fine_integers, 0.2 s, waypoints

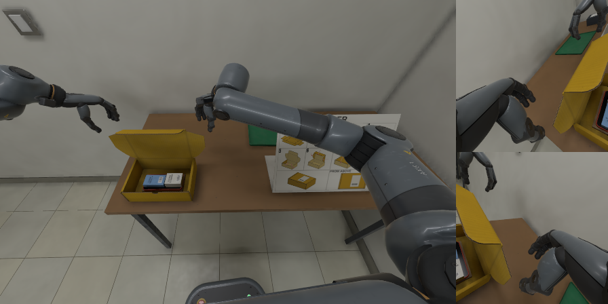R 626 10 978, -2 14 -99, 92 39 3, 52, tips 17 13 123, 27 81 125, 6 81 125, -16 81 121. L 668 366 976, -6 -14 -99, -81 58 -3, 52, tips 17 -12 124, 27 -81 124, 6 -81 125, -16 -81 121. Base. Head -7 49. Camera 127 -10 1377, 66 -8 -75, -12 -99 0
62601,1044,97812,-16728,-25389,-1557,5207,1661,1255,12343,2664,8088,12484,560,8135,12476,-1567,8130,12088,66800,36598,97634,13773,-26868,1510,5231,1707,-1219,12370,2669,-8123,12434,560,-8077,12457,-1565,-8120,12133,0,0,0,-1202,8492

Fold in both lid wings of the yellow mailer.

63187,1321,94399,-16733,-25390,-1563,5245,1650,1247,12341,2705,8113,12483,560,8117,12472,-1601,8109,12086,67120,36164,94273,13699,-26929,1531,5249,1697,-1227,12370,2696,-8125,12432,560,-8082,12453,-1594,-8136,12136,-1,0,3,-1196,8491
